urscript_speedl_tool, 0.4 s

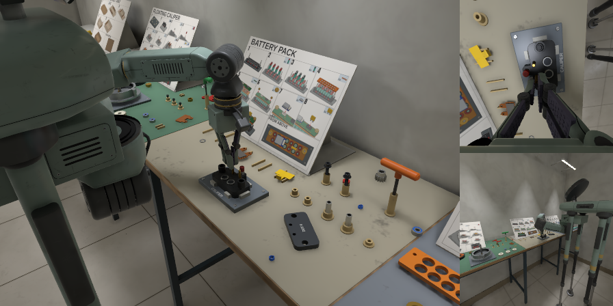R -23 496 791, 0 100 0, -90 0 -43, 5. Base. Camera 572, -3 52 86, 100 5 0

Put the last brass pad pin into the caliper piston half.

speedl(in_tool([0.001, 0.000, 0.012, 0.00, 0.00, 0.00]), a=5)
rq_move(255)
set_base([0.000, 0.000, 0.000])
